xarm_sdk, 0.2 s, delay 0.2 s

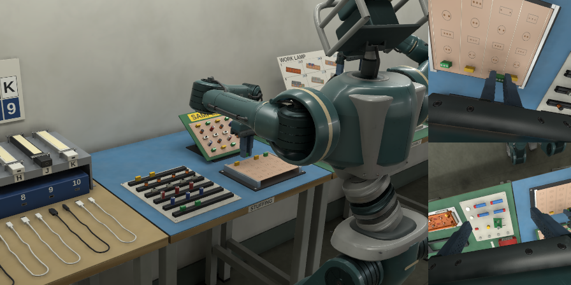R 311 -332 309, 0 0 -100, 0 100 0, 110. L 473 -28 62, -1 1 -100, -1 100 1, 15. Base. Camera -688 1099 732, 71 -60 -37, -64 -77 3
right.set_servo_cartesian([311.3, -332.3, 309.2, -180.0, 0.0, 180.0])
right.set_gripper_position(850)
left.set_servo_cartesian([472.6, -27.7, 62.1, 179.4, -0.4, -179.6])
left.set_gripper_position(113)
base.move(0.0, 0.0, 0.0)

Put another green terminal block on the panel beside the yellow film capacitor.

right.set_servo_cartesian([311.2, -331.9, 309.3, -180.0, 0.0, 180.0])
left.set_servo_cartesian([480.6, -41.4, 44.4, 179.8, 0.1, -179.7])
left.set_gripper_position(93)
base.move(-0.1, 0.1, 0.0)
